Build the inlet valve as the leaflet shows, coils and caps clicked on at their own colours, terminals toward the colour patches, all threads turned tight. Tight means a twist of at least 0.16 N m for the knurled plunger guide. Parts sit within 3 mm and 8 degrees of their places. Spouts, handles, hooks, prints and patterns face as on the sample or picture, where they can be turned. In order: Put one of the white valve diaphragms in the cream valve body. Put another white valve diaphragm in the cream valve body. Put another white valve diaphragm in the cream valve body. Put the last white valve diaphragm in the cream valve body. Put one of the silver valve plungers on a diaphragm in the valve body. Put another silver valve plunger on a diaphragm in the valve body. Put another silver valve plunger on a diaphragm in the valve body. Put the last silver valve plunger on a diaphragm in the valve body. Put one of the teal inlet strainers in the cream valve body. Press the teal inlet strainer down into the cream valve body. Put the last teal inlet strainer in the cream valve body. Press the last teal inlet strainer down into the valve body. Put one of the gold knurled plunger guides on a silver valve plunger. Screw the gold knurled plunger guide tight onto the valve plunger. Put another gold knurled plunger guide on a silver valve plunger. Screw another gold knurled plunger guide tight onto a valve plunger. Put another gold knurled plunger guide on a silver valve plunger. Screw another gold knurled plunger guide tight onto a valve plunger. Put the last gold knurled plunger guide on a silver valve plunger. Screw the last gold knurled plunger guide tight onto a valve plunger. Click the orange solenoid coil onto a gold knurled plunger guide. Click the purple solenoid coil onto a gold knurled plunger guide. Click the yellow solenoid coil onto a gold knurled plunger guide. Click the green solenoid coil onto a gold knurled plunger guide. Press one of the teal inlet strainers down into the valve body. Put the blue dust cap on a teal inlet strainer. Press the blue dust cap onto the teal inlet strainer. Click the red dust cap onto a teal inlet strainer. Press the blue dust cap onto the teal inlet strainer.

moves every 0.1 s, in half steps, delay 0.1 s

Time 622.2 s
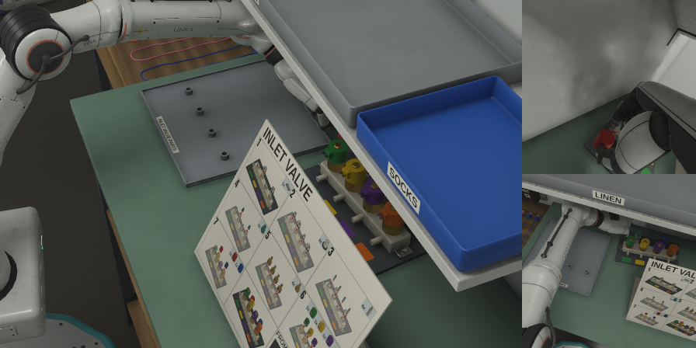C543 R542762568530595499572477434014t521541676i522590677m509564589r486561579l469559572e408687536

R537486434496506500500
R528490451
R519494469498502500500
R507496486
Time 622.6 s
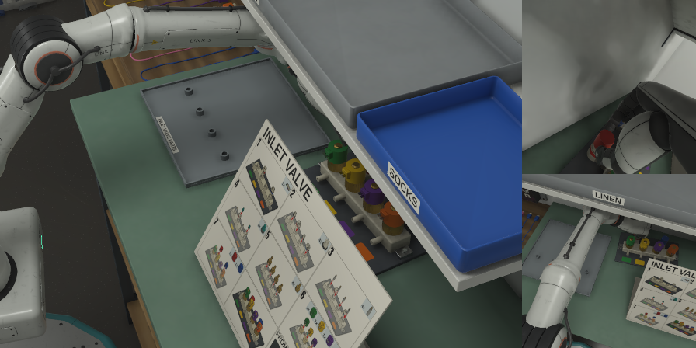C543 R551759553529596496570476432014t521541676i522590677m509564589r486561579l469559572e413690532

hold
R498498498
hold
hold
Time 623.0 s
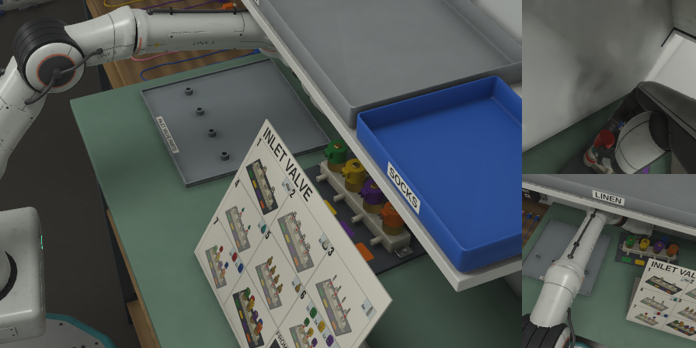C543 R552759551529596496570476432014t521541676i522590677m509564589r486561579l469559572e413690532

R498502500
R498506502
R498508500
R498508500
R498510498
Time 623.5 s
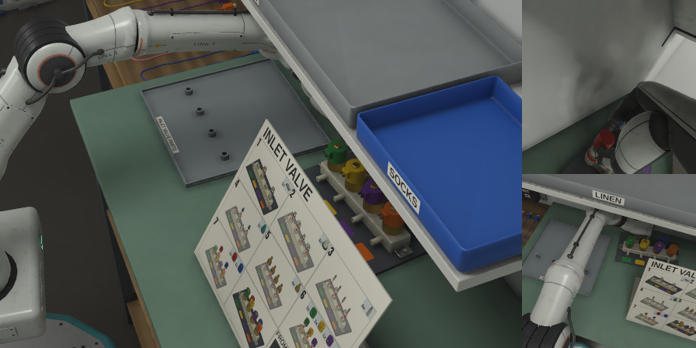C543 R552761552529596495570476432014t521541676i522590677m509564589r486561579l469559572e414690532

R498514498
R500516498
R500518498502500500500
R498518498
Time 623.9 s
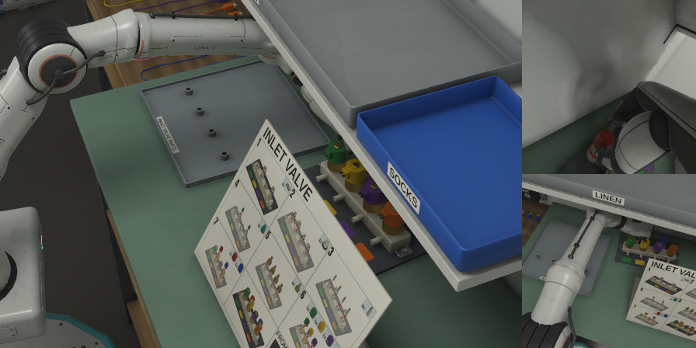C543 R552764552529596496570476432014t521541676i522590677m509564589r486561579l469559572e414691532

R498514498
hold
Rt502512498
hold
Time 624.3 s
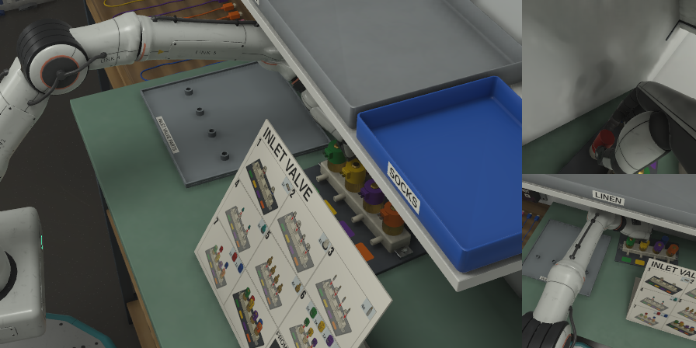C543 R552767552529596496570476432014t521541676i522590677m509564589r486561579l469559572e414691532

hold
Rt501509498i501491498
R498500498500498500500t500503499i500497499
R498500498500496500500t500499500i500501500
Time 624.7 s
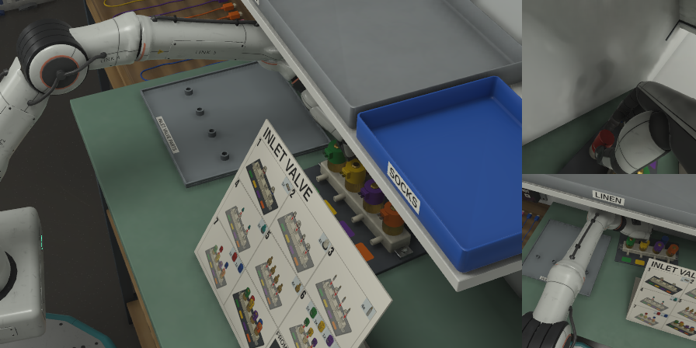C543 R552767552529596496570476432014t521541676i522591677m509564589r486561579l469559572e414691532

Rt500499500
R498500498500498500500t500498500i501501500
R498498498500498498500t500497500i500502500
R496486500500498498500t500494500i500505500m500499503r500499502l500499502
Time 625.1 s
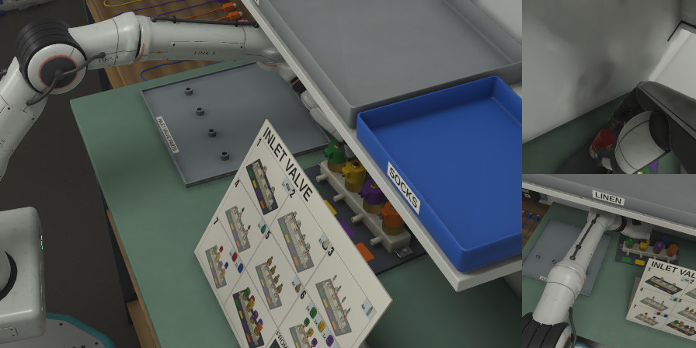C543 R552767552529596497571477434017t521539676i522593678m509564589r486561579l469559572e414691532

R492474502502498498500i499506500m500499508r500500505
R488470509m500498510r500499506l500499506
R483474513m500499510r500495506l502496506
R479484519t500499500m500500503r500496506l501498507
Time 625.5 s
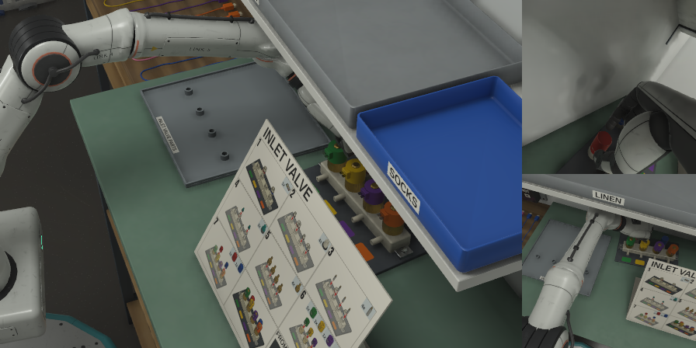C543 R550763553530595498572476434025t521534676i521599678m509562597r486561584l468558575e412689531

R477492519498500502500m500500503r500499507l501499506
R481504515m500500503
R488512507498500502500r500500503l501500502
R494512502m500501503
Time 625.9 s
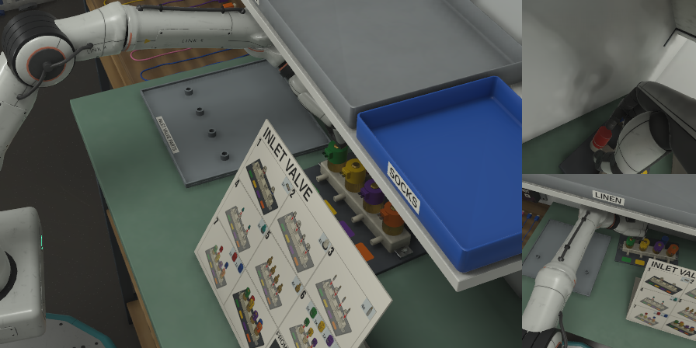C543 R546762557529596497572476435026t521533676i521600678m509561602r486557593l470556584e409687532

R498510500l500500501
R498512500
R496518500
R496526502
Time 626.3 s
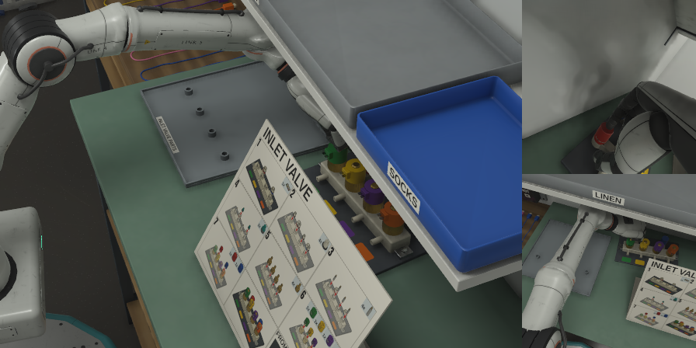C543 R546764557529596496572475435026t521533676i521600678m509562605r486557594l470555585e410687533

R498530500i500498501
R498534500i501497501
R498536498
Ri501497500
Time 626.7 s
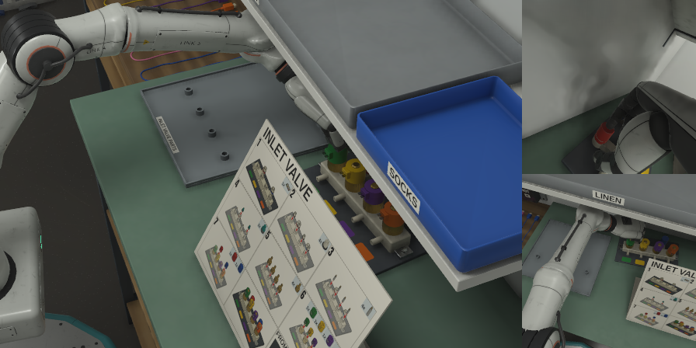C543 R545764558531595495571473435027t521533676i521602678m509562605r486557594l470556585e409688533

R500536498i501496500
R500536498504500508500
Ri501495500
R500534498t500501500
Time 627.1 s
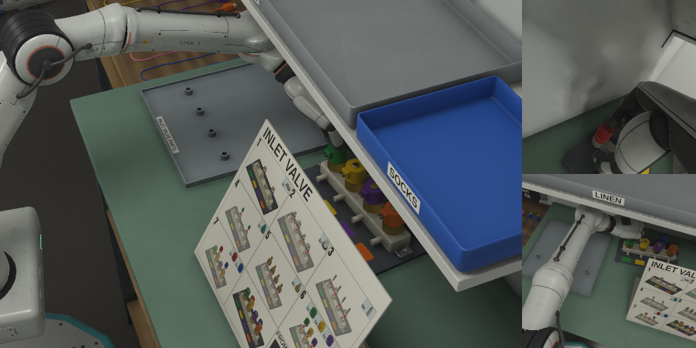C543 R545764558532595494571472435028t521533676i521602678m509562605r486557594l470556585e409688534

R500526496t500504499i501494499l501500499
R502516496t502516497i503482497m500500497r500501497l501500497
R502506496t503529492i505469491m500499495r500500496l501500496
R500498498t503535488i506460486r500500496l501500496
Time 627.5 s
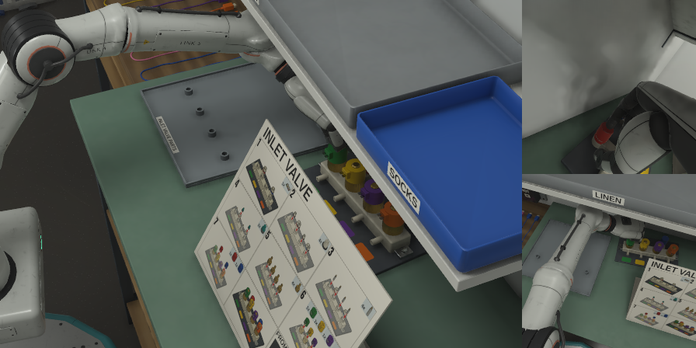C543 R546764557531595494571473435020t522539675i521600678m509562604r486557593l470556583e410688534

R496494500t498484504i498507502m499500503r500500503l500500503
R500482498i496523507m499500503r500500503l500500503
R504478494504502500500m500500503r500500503
R511484487m500501502l500500501
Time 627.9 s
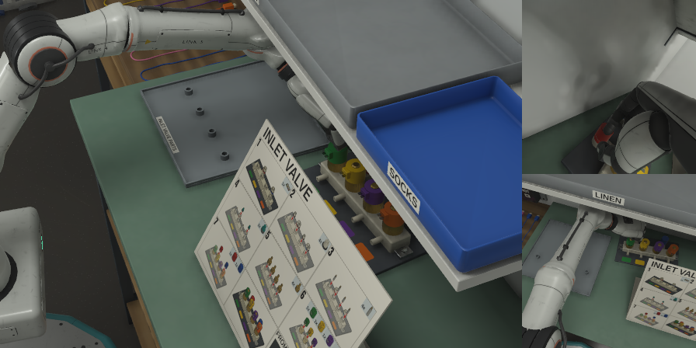C543 R546763557529596496572476435013t522542675i522592677m509561604r486557593l470555584e410688533

R521498479502502500500
R525506473500504500500
R521516475
R513522483498502500500i500499500
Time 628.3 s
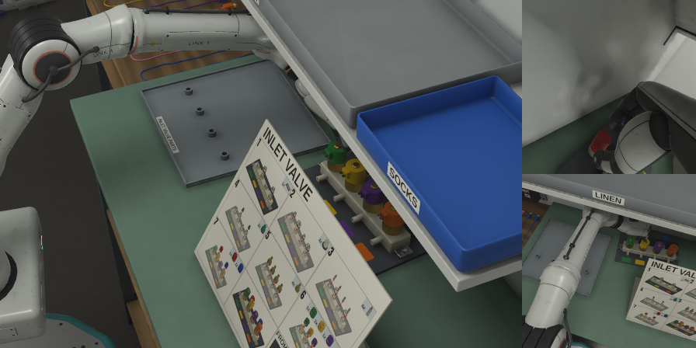C543 R550762554528596496570477433025t521534677i521599678m509562605r486557593l470555584e412689532

R504522492
R500516496
hold
hold
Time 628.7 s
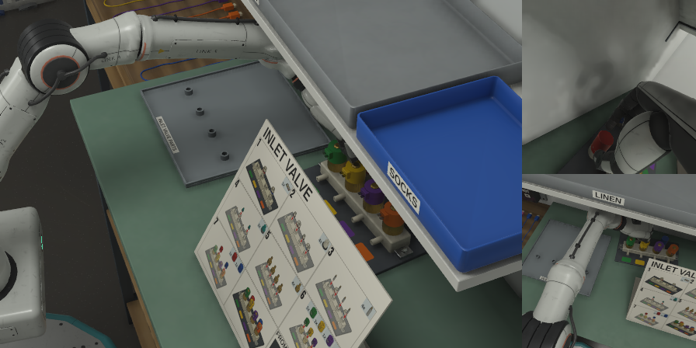C543 R552766551528596495570476432025t521534677i522599678m509562605r486557593l470555584e415691532

hold
Rt500503500i500497500
R498498498500498500500t500506500i500495500
Ri500495500
Rt500505500i500494500
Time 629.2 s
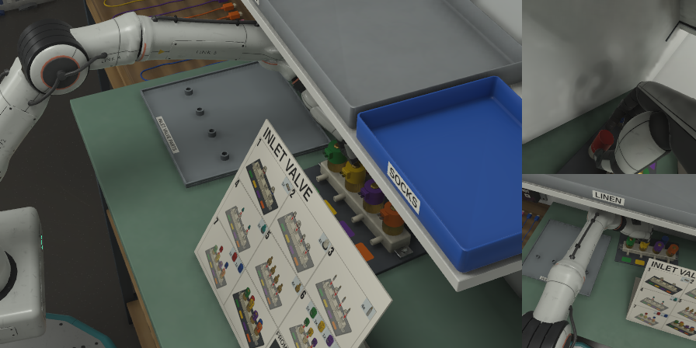C543 R552767551528596495570476433021t521537677i522597678m509562605r486557593l470555584e414691532

Rt500500499i500494500
Rt500499500i500494500
Rt500506499i500494499
Rt502520495i502483494m500500496r499501497l500501497
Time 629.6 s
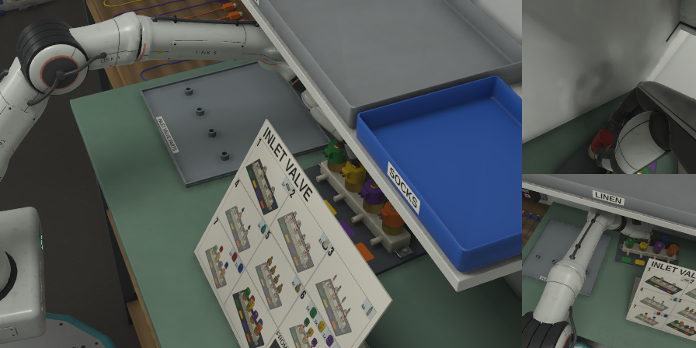C543 R552767551528596495570476433016t521539677i522590679m509562606r486557593l470555584e414691532

R498500500t503531490i504472489r500500496l501500496
Rt503534488i505469487m500500495r500500496l501501496
R498496498m500500495r500500496l501501496
R500494498500502498500i506468488r500500496
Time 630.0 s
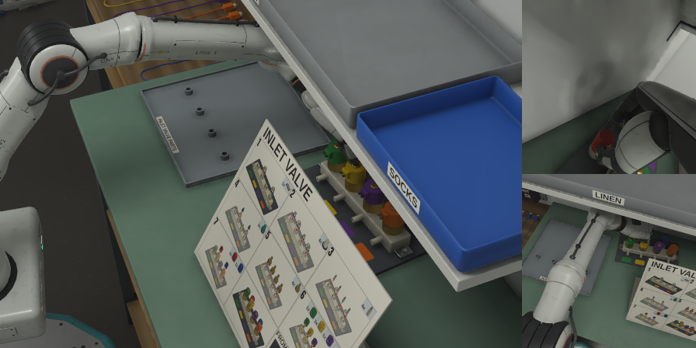C543 R552767551528596496570476433013t521542676i522590678m509563601r486557589l470556580e414691532

R500492498m500500496r500501496l500501497
Rm500500496r500501496l500501497
R500492500
Rm500500496r499501496l500501497
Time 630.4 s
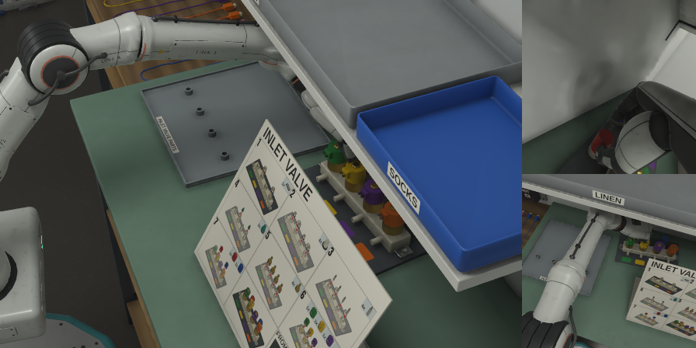C543 R552767551528596495569476432013t521542676i524590678m509563595r486558583l470558575e415691532

hold
Rt504532489m500500496r500502498l500501498
Rt503525493i502475492m500501498r500501499
R500494500500500498500t501508498i501491498m500500501r500500501l500500501
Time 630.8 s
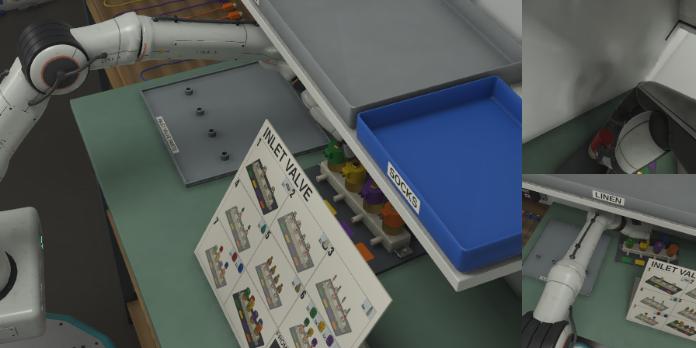C543 R552767551528596495569476432013t521542676i524590678m509563591r486559581l469559573e415691532

R500498500t500499500i501500500r500499501
Ri501501500
Rt500499500i500502500m500500501
Rt501499500i500502500
R498496498t501495500i500506500m500500502r500500502l501499501
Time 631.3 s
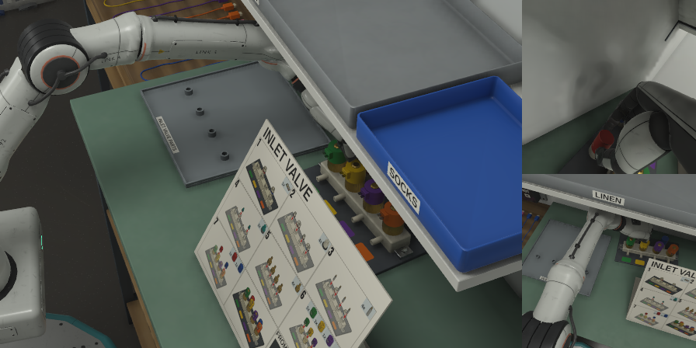C543 R552767552529596495569476432017t520539676i524593679m509563592r486558582l469559574e415691533

R498480496502502500500t501494500i499506499m500499507r500499503l500500503
R496464496502504498500t500496500i498504499m500500508r499501506l501498506
R498462490504504496500t500499500m500500508r500500506l500499505
R501472480506504496500i499500500m500500503r500500505
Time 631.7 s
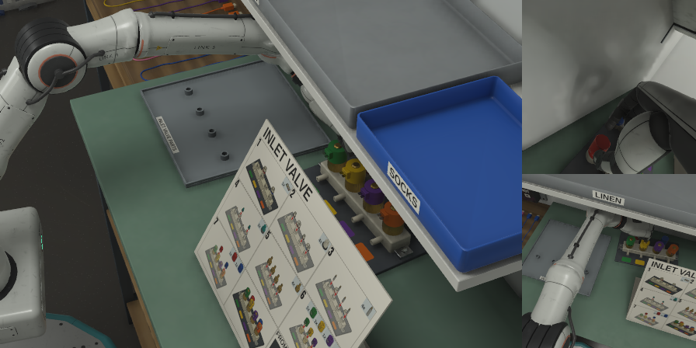C543 R552762551530595496568476431025t521534676i522599678m509562600r486558587l469557579e414691532

R516480461504506496500m500500503l500500502
R531490444m500500503r500500503l501500502
R547502426498504502500r500500503
R556506413496504504500l501499502
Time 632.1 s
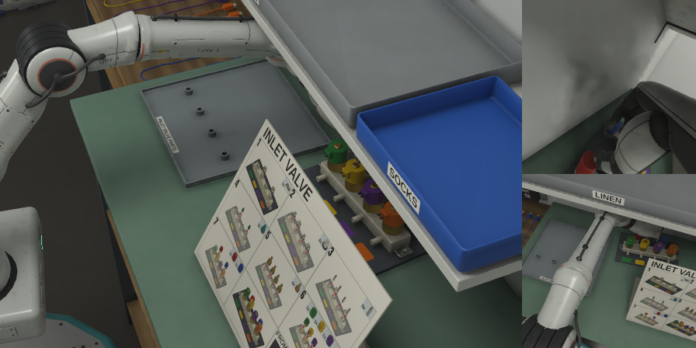C543 R557759542531595497565476428025t521534676i522599678m509562605r486558591l469557582e415690529

R548512420496500504500r500499502
R535516430496498502500
R516520453l500499501
R503522472498498498500
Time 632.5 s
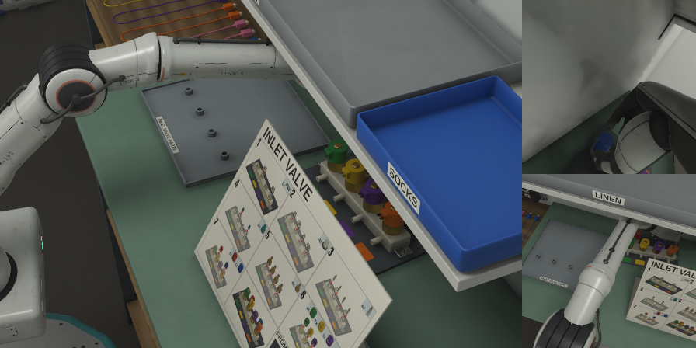C543 R566762525528596494566477428025t521534676i522599678m509562605r486557594l470556584e423697525

R497522488
R498514496
R498508500
hold
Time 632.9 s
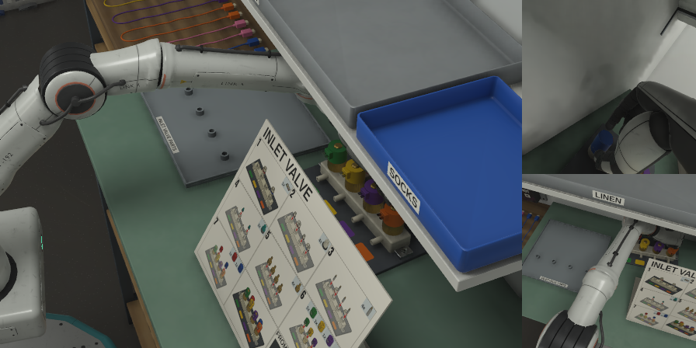C543 R566767523528596494566476429025t521534676i522599678m509562605r486557594l469555584e423697523

R498498500
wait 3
R498498500
hold
hold
R498498500
hold
hold
Rt500504500i499496500
R498498500500498500500
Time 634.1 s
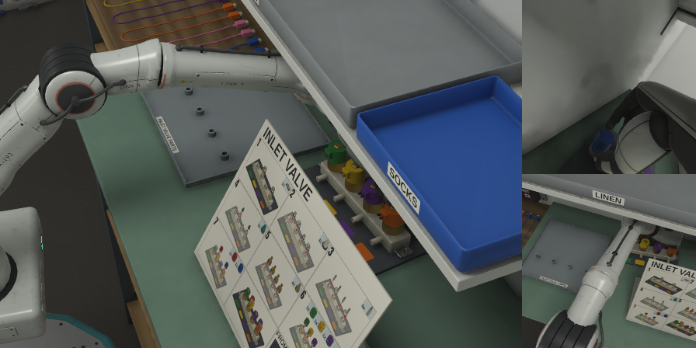C543 R566767523528596494566476429025t521534676i522599678m509562605r486557594l469555584e423697523

Rt500504500i500495500
R498498498500502500500t500504500i500495500
R500498498502502500500i500495500
R500498500502498500500t500503500i500495500
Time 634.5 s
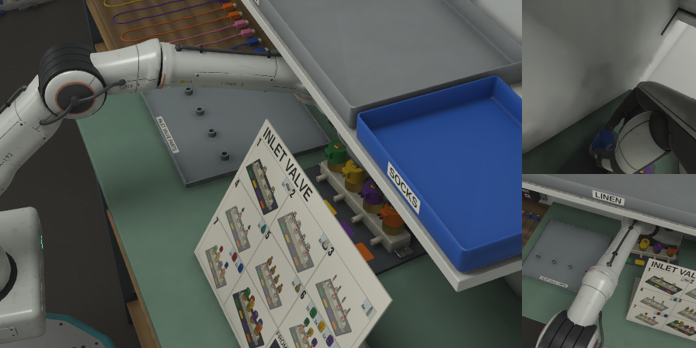C543 R566767523528596494566476429017t521539676i521594678m509562605r486557594l469555584e423697523

R498498498500498500500t501504499i501494499
Rt502516496i503483495m500500497r500501497l501501497
Rt503528491i505472490m500499495r500500496l501501496
Rt503532489i505468488r500500496
